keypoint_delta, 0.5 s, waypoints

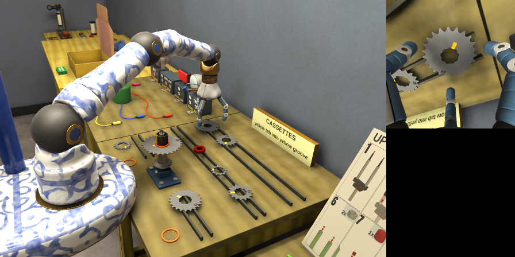R 69 550 1156, 0 100 0, 52 0 85, 110, tips 0 -63 147, 55 31 146, -55 32 147. Base. Camera 603, 1 46 89, 100 -2 0

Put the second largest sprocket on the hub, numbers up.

R500535499497498495503500502t500500500i500500500m500499500 B500500500
